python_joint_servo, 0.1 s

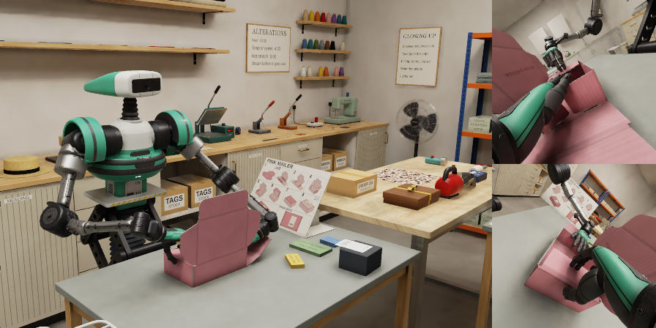R joints 25 32 -25 94 88 -75 -66, 442 -87 82, 1 32 -95, 3 95 32, 46, tips 15 17 125, 24 77 125, 6 78 126, -10 40 66, -22 40 59. L joints 37 32 -41 59 115 -82 -94, 447 131 8, -18 -49 -86, 2 87 -50, 27, tips 49 -106 74, 27 -144 97, 4 -153 102, -17 -145 97, -41 -126 80. Torso joints 305. Base. Camera 1655 -1031 726, -68 70 -21, 72 70 1
right.servo_j([0.430, 0.552, -0.434, 1.646, 1.528, -1.312, -1.161])
right.gripper.move(0.046)
right.move_thumb(0.015, 0.017, 0.125)
right.move_index(0.024, 0.077, 0.125)
right.move_middle(0.006, 0.078, 0.126)
right.move_ring(-0.010, 0.040, 0.066)
right.move_little(-0.022, 0.040, 0.059)
left.servo_j([0.649, 0.563, -0.719, 1.035, 2.006, -1.427, -1.634])
left.gripper.move(0.027)
left.move_thumb(0.049, -0.106, 0.074)
left.move_index(0.027, -0.144, 0.097)
left.move_middle(0.004, -0.153, 0.102)
left.move_ring(-0.017, -0.145, 0.097)
left.move_little(-0.041, -0.126, 0.080)
torso.move(0.305)
base.move(0.000, 0.000, 0.000)

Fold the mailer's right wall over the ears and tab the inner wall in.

right.servo_j([0.445, 0.545, -0.458, 1.628, 1.497, -1.314, -1.160])
right.gripper.move(0.038)
right.move_thumb(0.015, 0.018, 0.125)
right.move_index(0.024, 0.072, 0.125)
right.move_middle(0.007, 0.072, 0.126)
right.move_ring(-0.009, 0.040, 0.066)
right.move_little(-0.021, 0.040, 0.059)
left.servo_j([0.649, 0.551, -0.726, 1.006, 2.000, -1.431, -1.645])
left.gripper.move(0.029)
left.move_thumb(0.051, -0.104, 0.075)
left.move_index(0.027, -0.143, 0.097)
left.move_ring(-0.017, -0.145, 0.098)
left.move_little(-0.041, -0.124, 0.083)
